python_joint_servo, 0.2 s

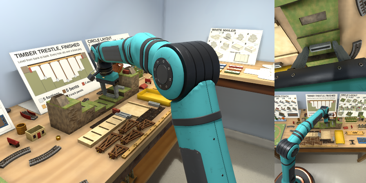R joints -25 21 80 -10 74 63, 825 310 42, 15 -12 -98, 59 80 0, 67. Base. Camera -134 241 445, 92 -6 -38, -7 -100 -1
arm.servo_j([-0.432, 0.360, 1.392, -0.177, 1.297, 1.108])
arm.gripper.move(0.067)
base.move(0.000, 0.000, 0.000)

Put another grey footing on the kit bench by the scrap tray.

arm.servo_j([-0.429, 0.359, 1.393, -0.170, 1.294, 1.105])
arm.gripper.move(0.052)
